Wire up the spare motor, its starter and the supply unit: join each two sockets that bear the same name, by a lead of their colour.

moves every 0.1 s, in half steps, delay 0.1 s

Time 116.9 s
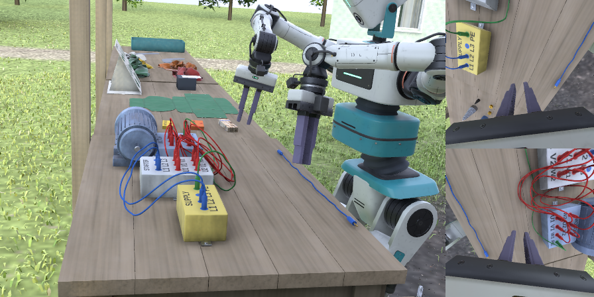C517 R533601660486594531402483506022e540517712 L565600555499593463583521551022e621523531

R608522589552478486500e502502451 L597528551462528458500
R607524587550478486500e500510441 L594532549465526461500
R599532582547482488500e500522434 L585540542468524465500
R585540572541484490500 L572548534475520471500
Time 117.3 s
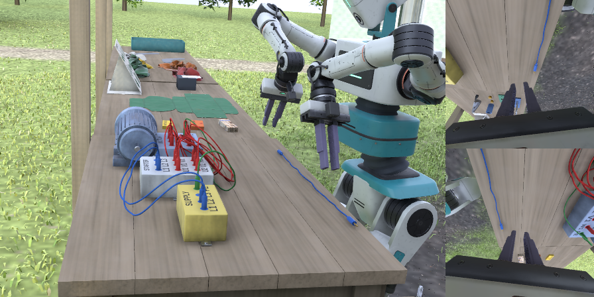C517 R553605676486581557401491488022e540519700 L583606564512579440594510531022e601521544

R565548558529488492500 L554554526482514479500e425534558
R547554543517494494500 L535556515490508489500
R528558526 L519552506496502495500
R511554513503500497500 L508546499501500497500
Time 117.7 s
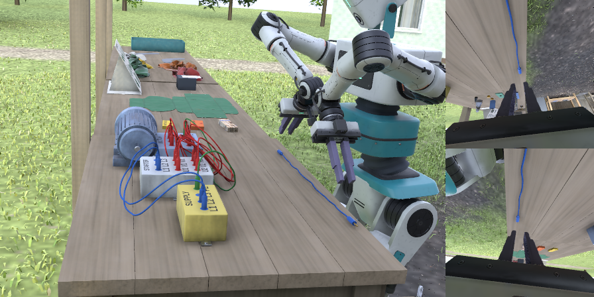C517 R566616688485570570402499480022e539528690 L593617568515569429598501521022e588530554

R504540505 L503534497
R501528504 L501522497
R500516500 L500512500
hold
